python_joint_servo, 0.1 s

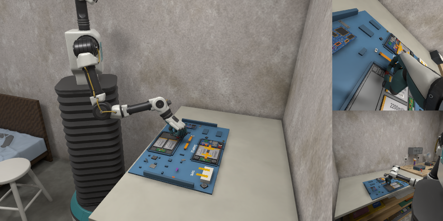R joints 6 16 94 -4 -68 33, 472 -373 24, 0 0 -100, 87 -50 0, 4, tips 18 32 107, 19 59 108, 6 44 63, -10 43 57, -22 41 51. Torso joints 458. Base. Camera 225 -1459 682, 15 90 -40, 99 -16 0
arm.servo_j([0.104, 0.272, 1.644, -0.070, -1.192, 0.577])
arm.gripper.move(0.004)
arm.move_thumb(0.018, 0.032, 0.107)
arm.move_index(0.019, 0.059, 0.108)
arm.move_middle(0.006, 0.044, 0.063)
arm.move_ring(-0.010, 0.043, 0.057)
arm.move_little(-0.022, 0.041, 0.051)
torso.move(0.458)
base.move(0.000, 0.000, 0.000)

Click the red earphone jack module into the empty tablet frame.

arm.servo_j([0.104, 0.270, 1.639, -0.072, -1.186, 0.578])
arm.gripper.move(0.000)
arm.move_thumb(0.019, 0.042, 0.102)
arm.move_index(0.020, 0.049, 0.103)
